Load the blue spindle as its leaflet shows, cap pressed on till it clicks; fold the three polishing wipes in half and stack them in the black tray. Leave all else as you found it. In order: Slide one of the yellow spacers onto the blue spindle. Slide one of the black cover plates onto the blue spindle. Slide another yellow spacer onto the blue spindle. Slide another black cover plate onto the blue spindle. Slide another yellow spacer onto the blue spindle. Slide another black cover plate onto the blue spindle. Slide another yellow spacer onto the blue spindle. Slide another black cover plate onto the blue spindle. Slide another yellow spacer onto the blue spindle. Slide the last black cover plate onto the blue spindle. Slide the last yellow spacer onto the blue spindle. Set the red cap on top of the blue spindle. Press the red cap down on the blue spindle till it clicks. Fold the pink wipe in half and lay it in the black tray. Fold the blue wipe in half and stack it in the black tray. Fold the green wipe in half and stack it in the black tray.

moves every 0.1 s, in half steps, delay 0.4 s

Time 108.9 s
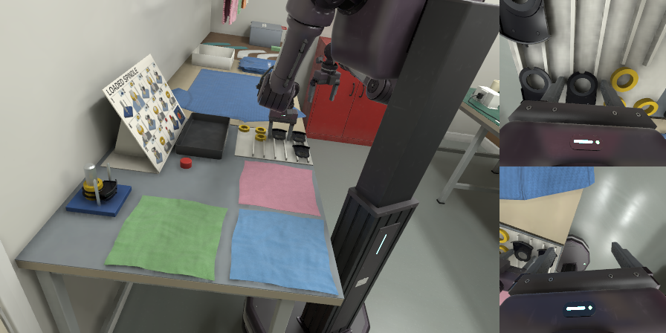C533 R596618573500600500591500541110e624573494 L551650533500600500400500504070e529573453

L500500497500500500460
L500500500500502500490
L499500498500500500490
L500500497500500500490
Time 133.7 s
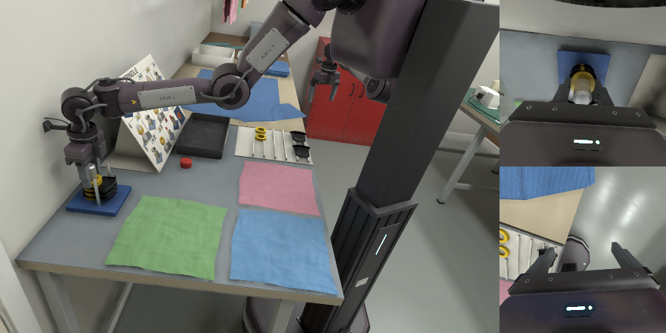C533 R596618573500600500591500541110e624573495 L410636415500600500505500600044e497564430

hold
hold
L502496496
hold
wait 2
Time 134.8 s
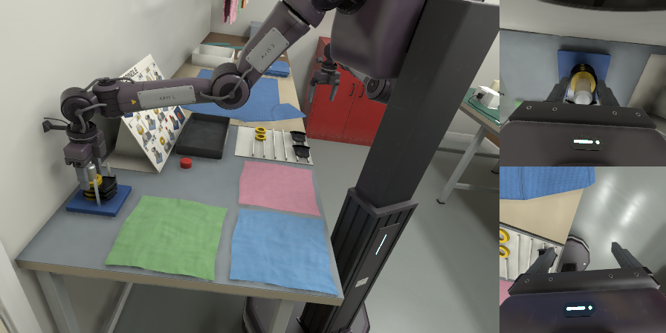C533 R596618573500600500591500541110e624573495 L410636415500600500505500600058e497564430

L569484507502528499500
L571500513502534499500
L559504517500538500500
L545508522500538500500
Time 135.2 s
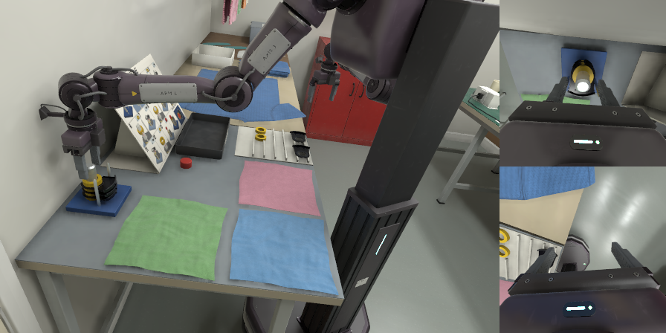C533 R596618573500600500591500541110e624573495 L411626415499600500506500600058e500566429

L533510525500536500500
L529510526499536498500
L528510525500538500500
L526508526500538500500
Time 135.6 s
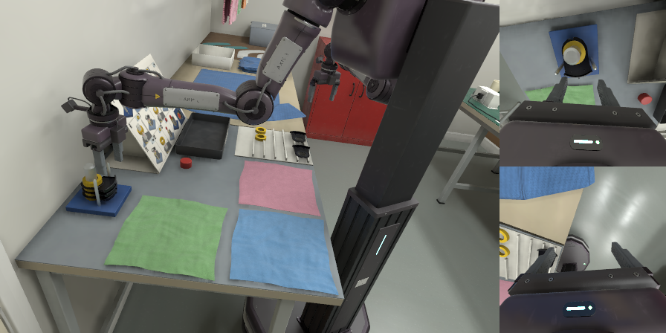C533 R596618573500600500591500541110e624573495 L424624418500600500531500595058e514573428

L527508527500536500500
L527508527500536500500
L526510526500536500500
L527510527502536499500
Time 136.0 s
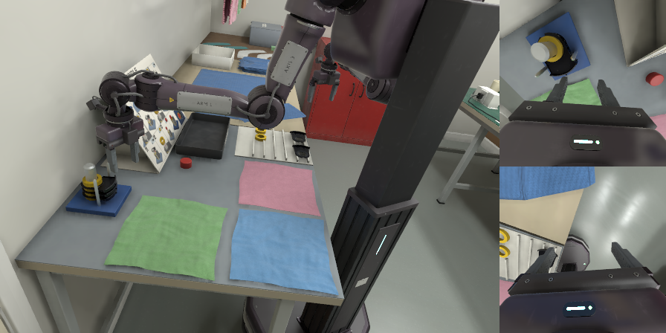C533 R596618573500600500591500541110e624573495 L431627424500600500557500582058e521575430

L527508527502536499500
L525506528500536500500
L527506530501536502512
L525506531501538502500
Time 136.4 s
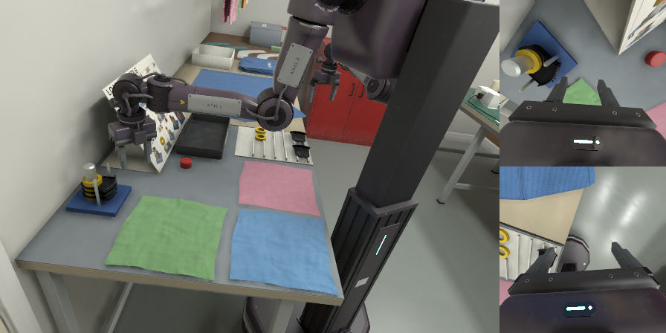C533 R596618573500600500591500541110e624573495 L436629430500600500578500563058e527576431

L525506531500538500500
L525504531500536500500
L525506531500536500500
L523504532500536500500
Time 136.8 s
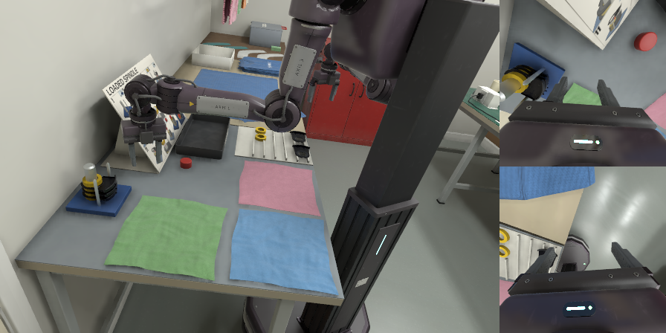C533 R596618573500600500591500541110e624573495 L442631437500600500592500539058e532577432

L525504534500536500500
L525504534500536500500
L525502534500536500500
L525502534502538499500
